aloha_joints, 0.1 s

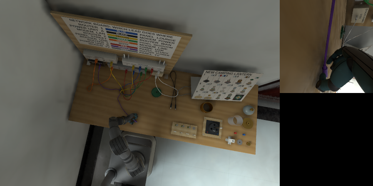R joints -39 35 1 123 120 -65 -81, 353 55 1, -30 -62 -72, 90 -44 0, 17, tips 13 19 90, 14 60 91, 5 37 62. Torso joints 504. Base. Camera 322 31 1356, 19 2 -98, 18 -98 1
[-0.683, 0.612, 0.012, 2.141, 2.098, -1.128, -1.418, 0.21, 0.013, 0.019, 0.090, 0.014, 0.060, 0.091, 0.005, 0.037, 0.062, 0.504, 0.000, 0.000, 0.000]

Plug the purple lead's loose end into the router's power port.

[-0.681, 0.617, 0.013, 2.137, 2.101, -1.128, -1.426, 0.14, 0.014, 0.024, 0.090, 0.014, 0.056, 0.091, 0.005, 0.037, 0.062, 0.504, 0.000, 0.000, 0.000]
